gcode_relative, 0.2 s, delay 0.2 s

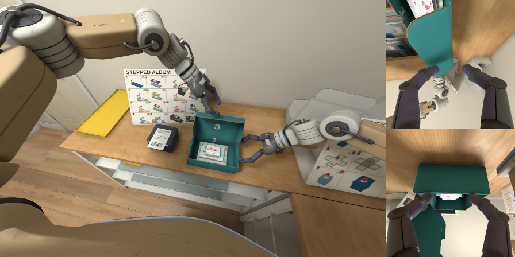R 415 -127 82, 0 68 -73, -100 0 0, 65, tips 0 -41 146, 0 41 146. L 477 2 254, 5 -64 -77, 100 0 6, 42, tips 0 30 146, 0 -28 147. Base. Head 12 50. Camera 95 15 573, 63 13 -77, 21 -98 0

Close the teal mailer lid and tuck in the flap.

T1 G91 G1 X-1.0 Y0.4 Z0.5 A0.0 B0.0 C0.0 S68.0
T2 G91 G1 X-25.0 Y0.1 Z-30.6 A2.8 B-0.1 C0.4 S43.8
